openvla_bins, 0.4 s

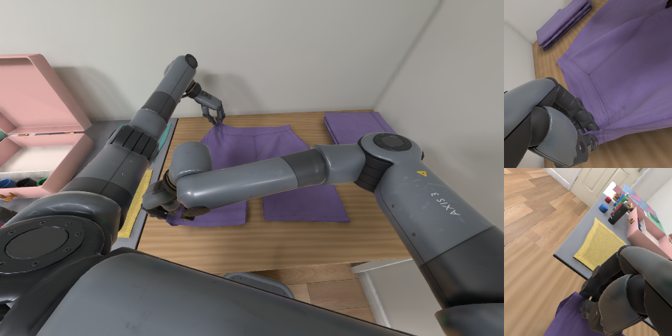R -227 125 465, -4 61 79, -100 2 -7, 0, tips 17 46 120, 24 57 125, 6 56 124, -13 52 121. L -164 -203 745, -1 61 80, -100 0 -1, 0, tips 17 -43 121, 24 -58 125, 6 -57 124, -13 -52 121. Base. Head 14 52. Camera 520, 0 -61 -79

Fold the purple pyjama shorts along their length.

161 104 100 128 122 133 0 128 128 128 128 128 128 128 128 128 128 128 128 150 113 111 131 122 130 0 128 128 128 128 128 128 128 128 128 128 128 128 128 128 128 128 128
